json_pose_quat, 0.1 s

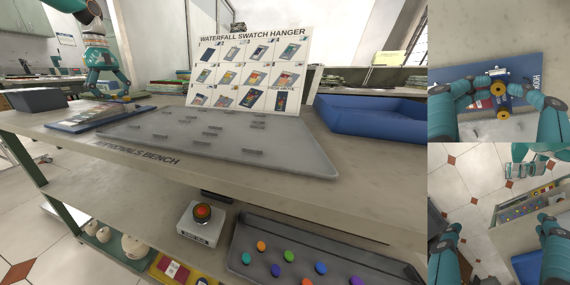R 286 -240 257, 0 -1 -100, 0 100 -1, 126, tips 0 -75 146, 12 74 147, -12 74 147. L 311 664 50, 1 -1 -100, 99 15 1, 24, tips 0 21 130, 12 -20 131, -12 -20 131. Base. Camera 161 61 138, 66 60 -45, 67 -74 0
{"right": {"position": [0.286, -0.240, 0.257], "rotation": [0.002, -0.001, -1.000, 0.004], "gripper": 0.126, "thumb": [0.000, -0.075, 0.146], "index": [0.012, 0.074, 0.147], "middle": [-0.012, 0.074, 0.147]}, "left": {"position": [0.311, 0.664, 0.050], "rotation": [0.005, 0.651, 0.759, 0.000], "gripper": 0.024, "thumb": [0.000, 0.021, 0.130], "index": [0.012, -0.020, 0.131], "middle": [-0.012, -0.020, 0.131]}, "base": [0.000, 0.000, 0.000]}

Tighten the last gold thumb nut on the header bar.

{"right": {"position": [0.286, -0.240, 0.256]}, "left": {"position": [0.310, 0.664, 0.050], "rotation": [0.005, 0.432, 0.902, -0.003], "thumb": [0.000, 0.021, 0.129], "middle": [-0.012, -0.020, 0.130]}}
